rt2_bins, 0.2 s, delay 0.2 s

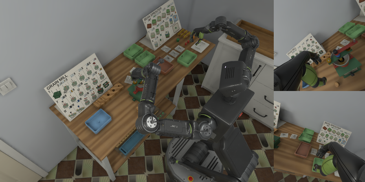R 435 -309 319, 4 26 -97, 99 -17 -1, 26, tips 15 26 124, 24 67 125, 6 67 125, -10 40 66, -22 39 60. L 504 190 287, 2 1 -100, -100 -4 -2, 53, tips 15 -13 124, 24 -81 126, 6 -81 126, -10 -40 66, -22 -39 60. Base. Camera -39 780 1287, 41 -42 -81, -73 -68 -1

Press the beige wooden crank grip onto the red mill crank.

0 128 128 128 128 128 128 187 128 128 128 128 128 128 128 128 128 128 128 128 128 128 128 124 135 92 127 128 126 155 128 124 127 128 132 127 128 130 127 128 127 128 129 128 128 128 128 128
